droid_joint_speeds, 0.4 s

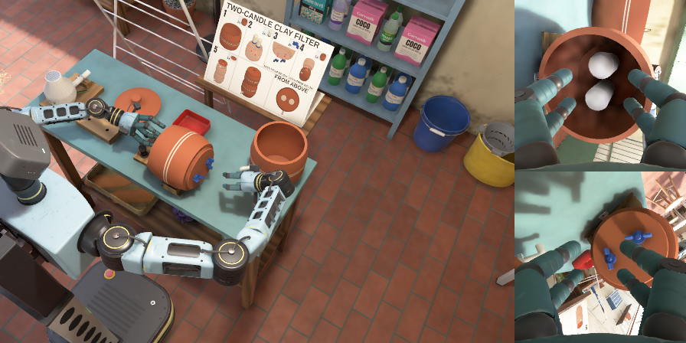R joints 84 71 -95 79 -38 74 39, 497 -299 953, 4 77 -63, -74 44 50, 40, tips 18 -28 131, 19 28 131, -19 28 131, -19 -28 131. L joints 43 48 -58 103 -63 34 -59, 502 14 958, 24 -93 -28, 11 -26 96, 58, tips 18 37 131, 19 -37 131, -19 -37 131, -19 37 130. Torso joints 677. Base. Camera -137 -693 2194, 48 23 -85, 52 -85 6

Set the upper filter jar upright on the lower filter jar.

[0.51, 0.17, 0.05, 0.44, -1.10, 0.08, 0.86, 0.64, 0.000, 0.000, 0.000, 0.000, 0.000, 0.000, 0.000, 0.000, 0.000, 0.000, 0.000, 0.000, 0.00, -0.31, 0.26, -0.29, 0.45, 0.55, -0.45, 0.48, 0.000, 0.000, 0.000, 0.000, 0.000, 0.000, 0.000, 0.000, 0.000, 0.000, 0.000, 0.000, 0.001, 0.000, 0.000, 0.000]
